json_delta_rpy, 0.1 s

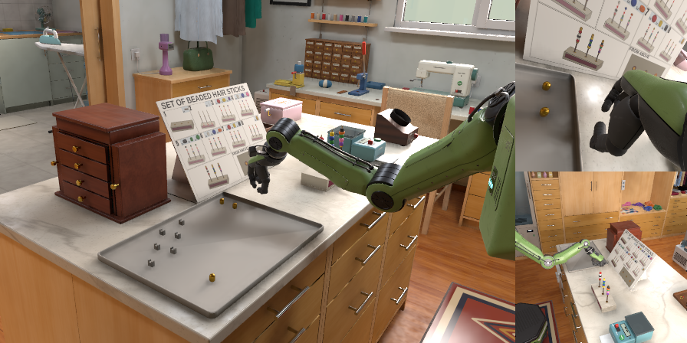R 619 -444 34, 0 0 -100, 66 -75 0, 10, tips 17 29 106, 18 65 108, 6 44 74, -10 40 66. Base. Camera 285 695 551, 26 -89 -36, -95 -30 4

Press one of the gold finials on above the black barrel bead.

{"arm": {"position": {"x": 0.3, "y": 0.3, "z": 0.0}}, "base": {"forward": 0.0, "left": 0.0, "turn_left": 1.7}}
